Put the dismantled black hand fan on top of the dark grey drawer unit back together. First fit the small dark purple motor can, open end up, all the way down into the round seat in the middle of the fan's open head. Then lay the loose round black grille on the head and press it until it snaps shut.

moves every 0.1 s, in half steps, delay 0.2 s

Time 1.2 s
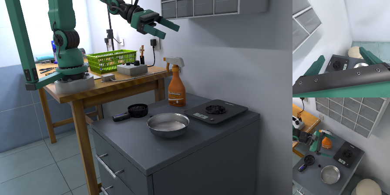C519 R521512449581544462452512413110

hold
R500500500502500504500
R500502500505500511492
R491524505510502515500
R480558510514502518485
R470590515519504524500
R464606518523506528492
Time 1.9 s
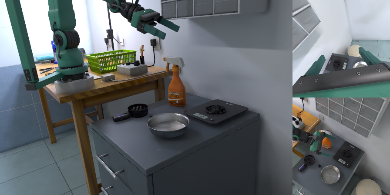C519 R520513450579548463452512413102

R465610520526508534500
R463610521528508537493
R465610520527508540500
R464610518527508540492
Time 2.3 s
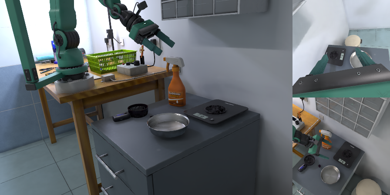C519 R515528452570564467447515416087

R466610517525508541500
R466610517524508539491
R466608517524508539500
R469608518524508542492
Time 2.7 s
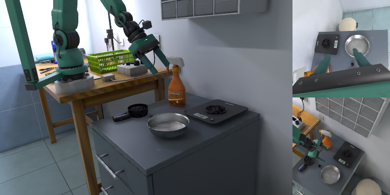C519 R510546455552582476440515421072

R469608518524508542500
R469610518524508542493
R470606515521510541500
R471602514520508539497
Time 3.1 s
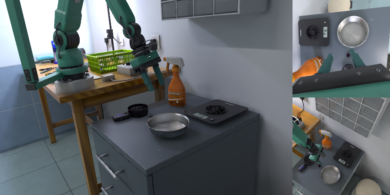C519 R505564458531594486434511426055

R475588513517508534500
R479568511513506525500
R486546507509504518500
R491530505505502511500
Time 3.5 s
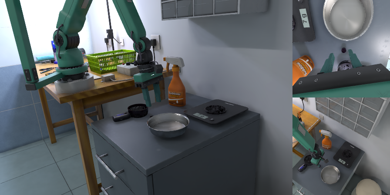C519 R500581460509599496429504430045

R495518503504502507500
hold
hold
R500500500
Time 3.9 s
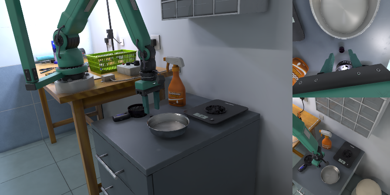C519 R498587461501600500427500431045

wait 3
R500516500
R500532500
R498542501
R500540500
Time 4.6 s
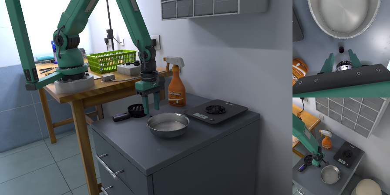C519 R498588461500600500427500432045

R500532500
R502522499
hold
R500506500
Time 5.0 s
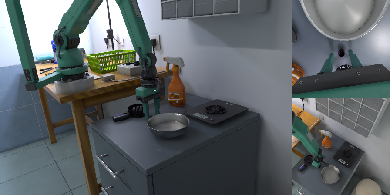C519 R498594461500600500427500432045

hold
R500500500500500500469
R500500500
hold
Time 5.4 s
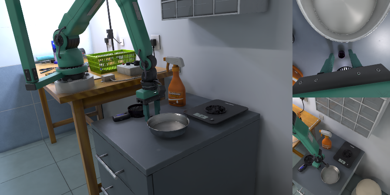C519 R498596461500600500427500432045

hold
hold
hold
hold
R500500500500500500490
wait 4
R498482501
R498460501
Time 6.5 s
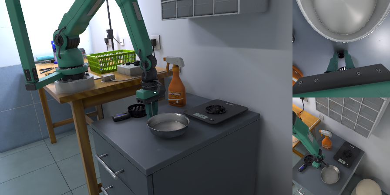C519 R498596461500600500427500432020

R493430508500498500500
R483412520500496500500
R462422544500492500500
R440446568500486500500
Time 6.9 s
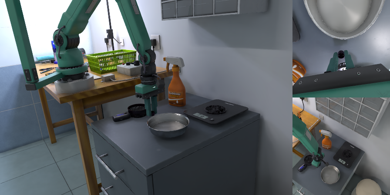C519 R497589462500600500427500431020

R429480581500484500500
R428504579500482500500
R444518562501486502500
R463524541501490502500
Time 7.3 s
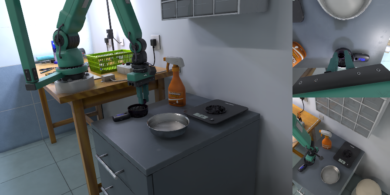C519 R488580472501600500432500426020

R481524521
R491520509
hold
R498506501
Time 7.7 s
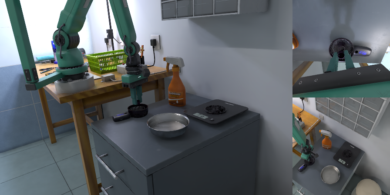C519 R482584479500600500437500423020

hold
hold
hold
hold
hold
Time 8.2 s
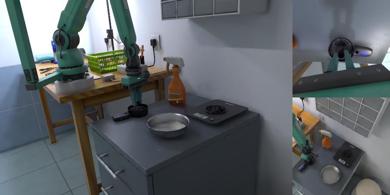C519 R482585479500600500437500423020

R502516499
R501532497
R501542497
R501540497
R501532497
R499524498
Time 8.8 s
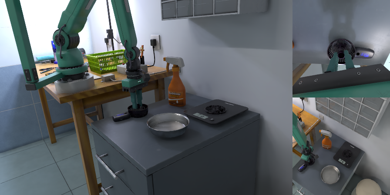C519 R482589479500600500437500423020

R500514500
hold
hold
hold
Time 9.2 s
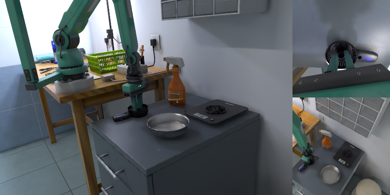C519 R482593479500600500437500423020

R500506500500502500510
R500506500500502500509
hold
R500504500500500500500
R500490500
R500474500
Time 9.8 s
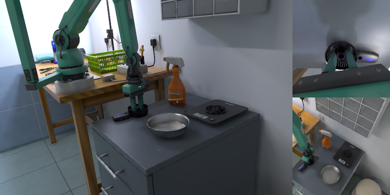C519 R482594479500600500436500423029

R500468500
R500474500
hold
hold
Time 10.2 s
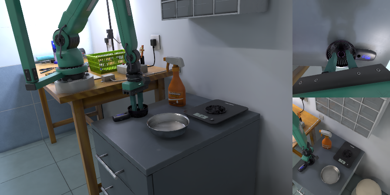C519 R482590479500600500436500423029

hold
hold
R500500500500500500484
hold
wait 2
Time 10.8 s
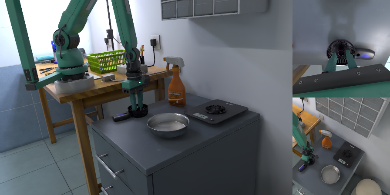C519 R482589479500600500436500423029

R500502500
R500508500
R500512500
R500512500
R500510500
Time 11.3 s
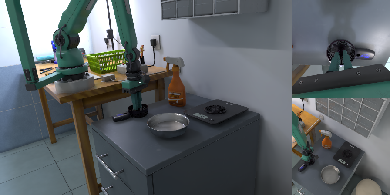C519 R482590479500600500436500423013

R500512500
R500514500
R500516500
R500516500
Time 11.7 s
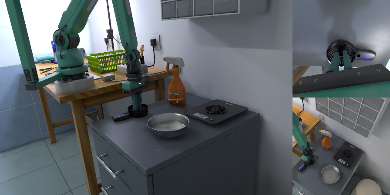C519 R482591479500600500436500423013

R500518500
R498520501
R498522501
R498520501
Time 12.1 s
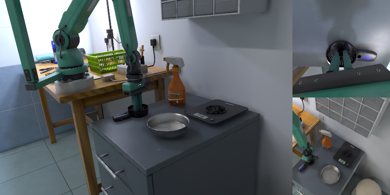C519 R482592479500600500436500423013

R498520501
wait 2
R498504501498500492500
R500484500495500485503
R502454499491500473500
R512426496488500463525
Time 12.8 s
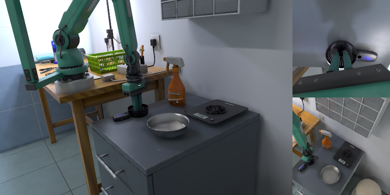C519 R482592479502600499436501423013

R543424487487500457500
R578440476486500455528
R609458467485500454500
R626468461485500452533
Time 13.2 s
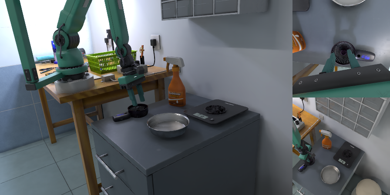C519 R486582478522597493437509423048

R634472459485500452500
R637474460486500455520
R638480463489498465500
R639490470495496480500
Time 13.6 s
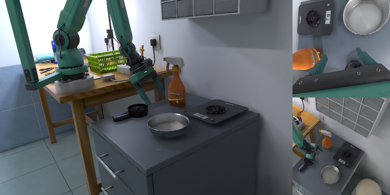C519 R506577471546587486441518421102

R639502481501494502500
R636510489505494520500
R634516495508494529500
R629518497508494534500
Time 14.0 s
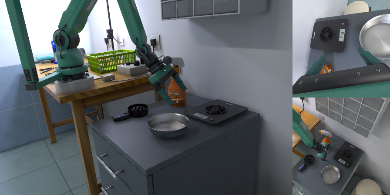C519 R529576467554583484444521420106

R621518499508494534500
R614516498508494534500
R596514499507496528500
R576512500505496522500
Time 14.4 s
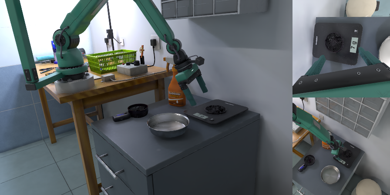C519 R549579466538592490444515419106

R550510501503498514500
R531510500
R516508501502500504500
hold
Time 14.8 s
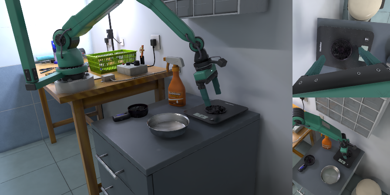C519 R561581466526596494444510418106

R503500501500500500500
R500500500
hold
hold
R500504500501500506500
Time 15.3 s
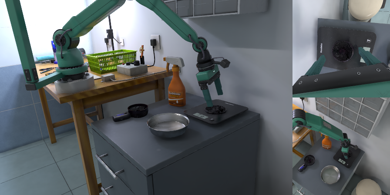C519 R562582466525597494444510418106

R500510500502500513500
R501520502505500522500
R501526502506500530500
R502530504507500532500
R499530503506500530500
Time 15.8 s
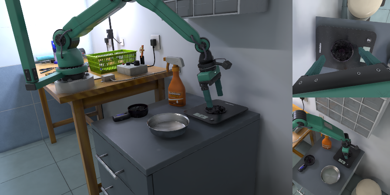C519 R562583466520598495443508418106

R499532503505500522500
R498532501503500514500
R500528500
R500520500
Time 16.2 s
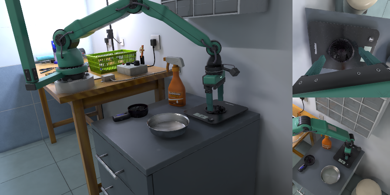C519 R563588466503600499442501418106

R500512500
hold
hold
R500500500500500500477
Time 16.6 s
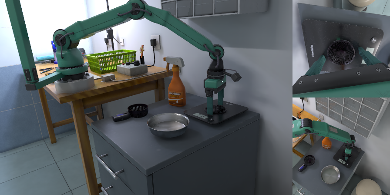C519 R562592467500600500442500418106

hold
hold
hold
hold
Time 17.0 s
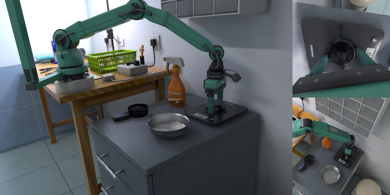C519 R562592467500600500442500418088

R500500500500500500492
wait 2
R500486500499500494500
R500468500497500486500
R500444500494500474500
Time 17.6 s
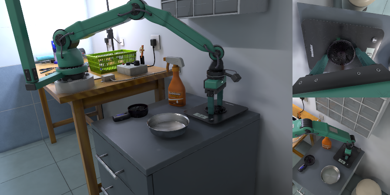C519 R562592467500600500442500418088

R491430500491500464500
R466436499492500462500
R439450499492502466500
R417464500493504468500
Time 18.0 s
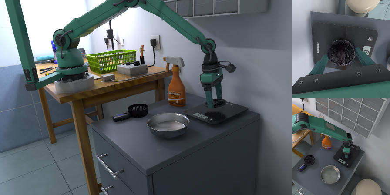C519 R562584467515599497443506418088

R401474499494506470500
R387478499494506470500
R378482499491506469500
R372482500491506469500
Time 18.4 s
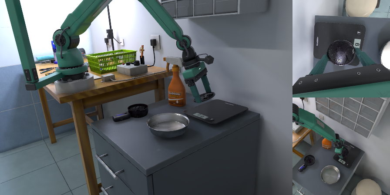C519 R549577466533594492443513419088

R367484503493508472500
R365488508
R365498517502506504500
R369508524506504521500
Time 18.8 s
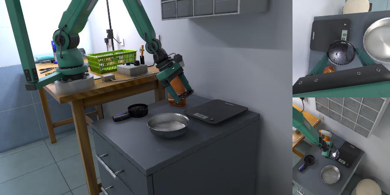C519 R529575467548586486443519420088

R375516532511502535500
R377520536513500543500
R380520538515500546500
R382520537515500546500
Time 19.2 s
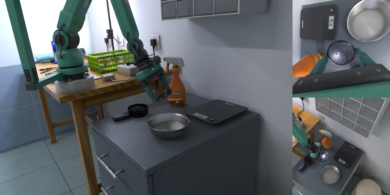C519 R507576471538592488439515422088

R392520535514500545500
R408520531512498541500
R438518520510498533500
R463518512507500523500
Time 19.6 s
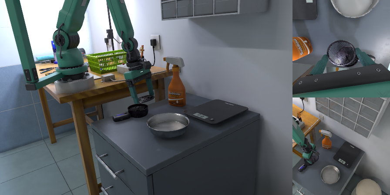C519 R489579477514599495436506423088

R485514505505500513500
R495510503502500508500
hold
R500502500501500502500
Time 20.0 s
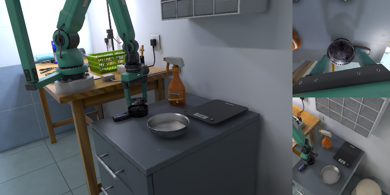C519 R483582479501600500436501423088

hold
hold
R500512500
R500522500
R500528500
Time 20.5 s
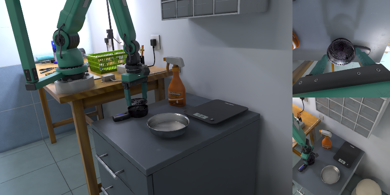C519 R483582479500600500436500423088

R500528500
R500522500
R502516499500500500510
hold
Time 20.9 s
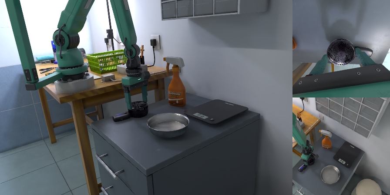C519 R483586479500600500436500423088

hold
R500502500
hold
hold
R500490500
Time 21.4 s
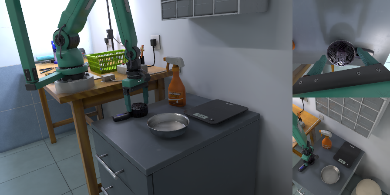C519 R483588479500600500436500423098

R500482500
R500482500
hold
R500494500
hold
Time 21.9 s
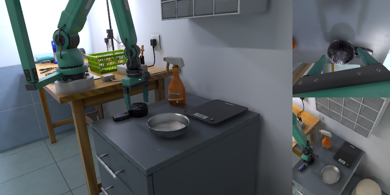C519 R483586479500600500436500423098

hold
R500500500500500500460
R500500500500500500460
R500500500500500500460
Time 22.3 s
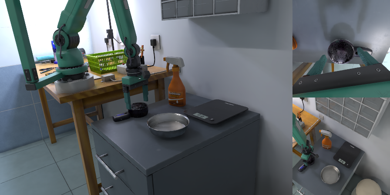C519 R483585479500600500436500423098

R500500500500500500460
R500500500500500500462
hold
hold
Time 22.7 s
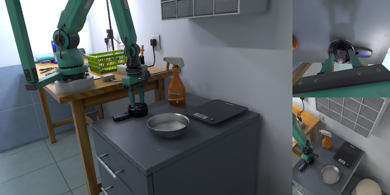C519 R483585479500600500436500423035

hold
R500502500
R500506500
R500512500
R500518500
R500518500
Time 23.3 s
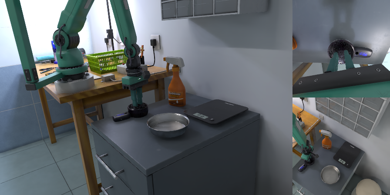C519 R483586479500600500436500423020

R500518500
R500520500
hold
hold
hold
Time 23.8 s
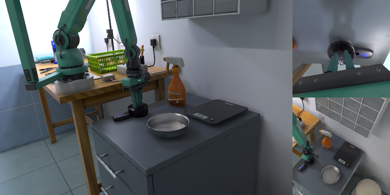C519 R483587479500600500436500423020

R500500500
R501476497499500498524
R512448492495502487500
R521422485492504475540
R532418479489504465538
R537424477486504460540
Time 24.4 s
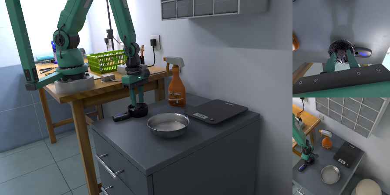C519 R484582478504600499436501423045

R539434476485504458500
R537440475486504460514
R530452480488504468500
R523464484492502475503
